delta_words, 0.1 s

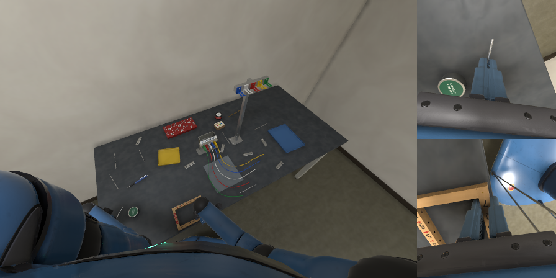R -31 972 190, 0 100 0, 42 0 -91, 14. L -503 931 153, -1 100 0, -96 -1 28, 2. Base. Camera 988, 0 80 60, 100 0 0

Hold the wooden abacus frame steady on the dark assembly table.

R right 0 tipaway 0 close 13 L right 22 up 4 away 15 cw 9 close 1 B500500500
